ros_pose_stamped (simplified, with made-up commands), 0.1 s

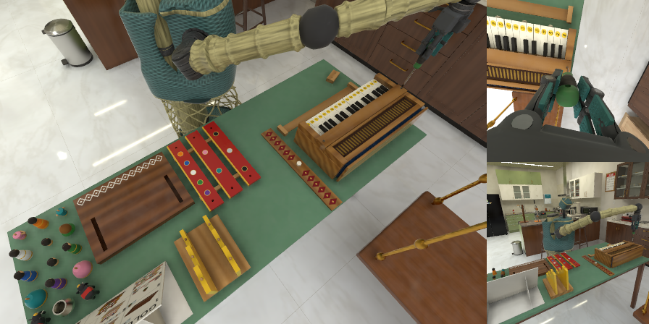R 963 -69 321, 0 0 -100, 76 65 1, 30. Base. Camera 481 -998 890, -12 47 -87, 97 23 -1
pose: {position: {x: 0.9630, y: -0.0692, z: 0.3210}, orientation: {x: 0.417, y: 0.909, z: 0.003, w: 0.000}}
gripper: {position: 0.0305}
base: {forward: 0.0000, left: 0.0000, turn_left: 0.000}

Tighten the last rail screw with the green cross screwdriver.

pose: {position: {x: 0.9658, y: -0.0683, z: 0.3147}, orientation: {x: 0.614, y: 0.790, z: -0.002, w: -0.001}}
gripper: {position: 0.0000}
base: {forward: 0.0001, left: 0.0001, turn_left: 0.000}
